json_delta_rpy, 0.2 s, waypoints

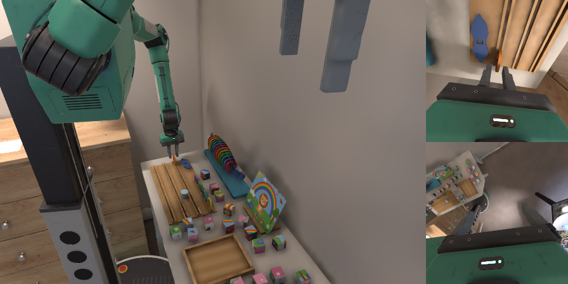R 420 -550 800, 0 0 -100, 0 -100 0, 110. L 219 431 56, 0 0 -100, -96 -27 0, 25. Base. Camera 292 -847 889, 8 85 -52, 99 -11 -2

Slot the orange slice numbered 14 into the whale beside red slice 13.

{"right": {"position": {"x": 0.2, "y": 0.1, "z": 0.0}, "rotation": {"roll": 0.1, "pitch": 0.0, "yaw": 0.0}}, "left": {"position": {"x": 0.7, "y": -0.7, "z": 0.1}, "grip": 0.00}}
